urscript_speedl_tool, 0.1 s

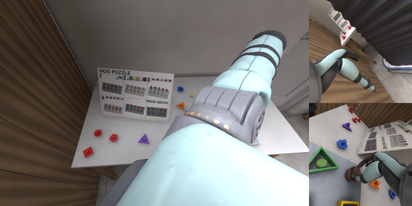R 215 658 373, 0 100 0, -96 0 29, 8, tips 16 25 104, 17 54 105, 5 38 52. L -242 662 -310, 0 100 0, 5 0 -100, 81, tips 13 10 103, 18 -89 104, 3 -90 105. Base. Head -55 52. Camera 1476, 2 80 60, 100 -2 0

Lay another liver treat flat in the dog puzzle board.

speedl(in_tool([-0.013, -0.006, 0.010, 0.00, 0.00, 0.00]), a=5) # right
rq_move(255) # right
set_thumb([0.000, 0.000, 0.000]) # right
set_index([0.000, 0.000, 0.000]) # right
set_middle([0.000, 0.000, 0.000]) # right
speedl(in_tool([0.000, 0.000, 0.000, 0.00, 0.00, 0.00]), a=5) # left
rq_move(0) # left
set_thumb([0.000, 0.000, 0.000]) # left
set_index([0.000, 0.000, 0.000]) # left
set_middle([0.000, 0.000, 0.000]) # left
set_base([0.000, 0.000, 0.00])
set_head([0.00, 0.00])
